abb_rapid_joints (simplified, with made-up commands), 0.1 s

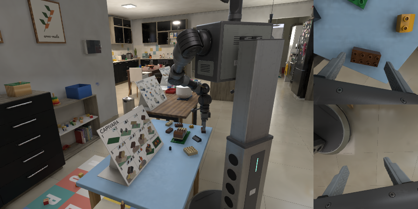R joints 65 66 -121 130 -50 -39 -89, 241 -380 141, 0 0 -100, 78 -63 0, 74. L joints 58 -13 -119 78 -63 -26 57, 304 -57 41, 0 0 -100, 81 -59 0, 83. Torso joints 888. Base. Camera -670 797 619, 86 -41 -30, -44 -90 -3
T_ROB_R: MoveAbsJ [65.4,65.9,-120.6,129.9,-49.8,-39.4,-89.1], v10, fine, tool0;
T_ROB_R: g_MoveTo 74.4;
T_ROB_L: MoveAbsJ [57.8,-13.5,-119.4,77.7,-62.9,-26.2,57.0], v10, fine, tool0;
T_ROB_L: g_MoveTo 83.0;
Set_torso [888.3];
Set_base [0.0,0.0,0.0];

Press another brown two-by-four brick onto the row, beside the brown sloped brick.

T_ROB_R: MoveAbsJ [65.4,65.9,-120.6,129.9,-49.9,-39.5,-89.1], v10, fine, tool0;
T_ROB_L: MoveAbsJ [54.8,-12.7,-118.1,74.2,-61.9,-28.0,52.5], v150, fine, tool0;
Set_base [0.2,0.0,0.0];
